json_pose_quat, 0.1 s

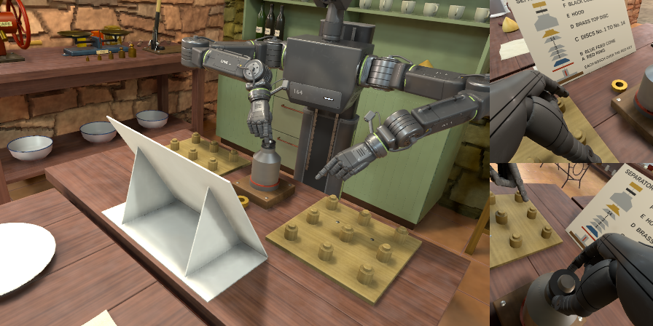R 462 8 938, -11 28 -95, 94 33 -1, 22, tips 13 15 104, 13 62 106, 5 37 57, -8 35 51, -18 34 46. L 497 215 920, -19 -50 -84, -94 35 0, 59, tips 13 9 104, 12 -88 104, 5 -37 62, -8 -34 55, -18 -33 50. Base. Camera 1342 441 1346, -78 -45 -45, -53 84 8
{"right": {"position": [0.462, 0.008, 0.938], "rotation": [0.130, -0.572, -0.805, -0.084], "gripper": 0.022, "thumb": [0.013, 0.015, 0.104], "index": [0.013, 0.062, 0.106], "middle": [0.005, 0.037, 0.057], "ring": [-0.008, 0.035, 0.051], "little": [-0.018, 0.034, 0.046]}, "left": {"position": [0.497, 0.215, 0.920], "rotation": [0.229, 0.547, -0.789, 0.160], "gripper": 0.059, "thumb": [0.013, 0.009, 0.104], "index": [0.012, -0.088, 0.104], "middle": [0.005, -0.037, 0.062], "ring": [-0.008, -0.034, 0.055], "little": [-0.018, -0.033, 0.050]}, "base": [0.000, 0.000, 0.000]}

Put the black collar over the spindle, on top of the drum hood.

{"right": {"position": [0.462, 0.007, 0.931], "gripper": 0.007, "thumb": [0.013, 0.021, 0.104], "index": [0.013, 0.056, 0.105], "ring": [-0.008, 0.034, 0.051], "little": [-0.018, 0.034, 0.045]}, "left": {"little": [-0.017, -0.033, 0.049]}}
